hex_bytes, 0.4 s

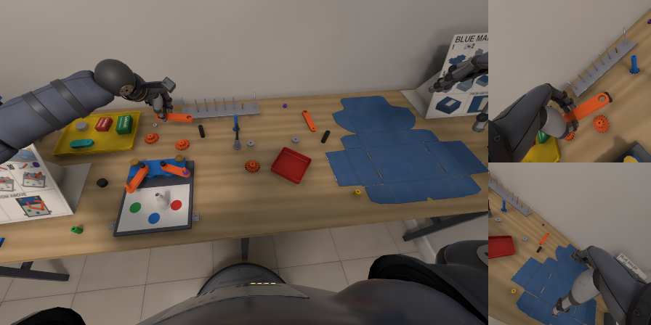R 429 266 320, 0 100 0, -14 0 99, 96, tips 15 -12 123, 21 106 124, 4 106 125, -13 107 122, -28 104 102. L -253 442 489, 0 100 1, -4 1 -100, 19, tips 15 -29 124, 24 -63 126, 6 -63 125, -10 -42 56, -22 -42 51. Base. Camera 1393, 0 83 56, 100 0 0

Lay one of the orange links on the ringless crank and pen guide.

8008008008008008000008008008008008008008008008008008008008008008006A1D1C7F57EE80B94FF45800800800800800800800800800800800800800800800800800800
